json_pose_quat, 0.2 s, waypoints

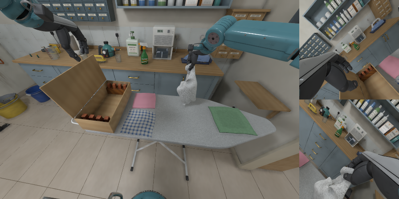R 678 -160 1149, 9 1 -100, 99 9 9, 0, tips 16 42 123, 21 56 124, 4 55 124. L 502 302 1267, 20 -1 -98, -98 -1 -20, 36, tips 15 -21 124, 21 -72 126, 4 -72 125. Base. Head 6 43. Camera 141 8 1396, 73 7 -68, 10 -99 0
{"right": {"position": [0.678, -0.160, 1.149], "rotation": [0.029, 0.675, 0.736, 0.034], "gripper": 0.000, "thumb": [0.016, 0.042, 0.123], "index": [0.021, 0.056, 0.124], "middle": [0.004, 0.055, 0.124]}, "left": {"position": [0.502, 0.302, 1.267], "rotation": [0.069, -0.706, 0.701, -0.074], "gripper": 0.036, "thumb": [0.015, -0.021, 0.124], "index": [0.021, -0.072, 0.126], "middle": [0.004, -0.072, 0.125]}, "base": [0.000, 0.000, 0.000], "head": [0.101, 0.752]}

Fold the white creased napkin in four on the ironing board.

{"right": {"position": [0.632, -0.160, 1.100], "rotation": [0.026, 0.676, 0.736, 0.032], "thumb": [0.017, 0.054, 0.117], "index": [0.020, 0.045, 0.120], "middle": [0.004, 0.051, 0.122]}, "left": {"position": [0.502, 0.302, 1.266], "gripper": 0.037, "thumb": [0.016, -0.022, 0.124], "middle": [0.004, -0.073, 0.125]}, "head": [0.093, 0.753]}
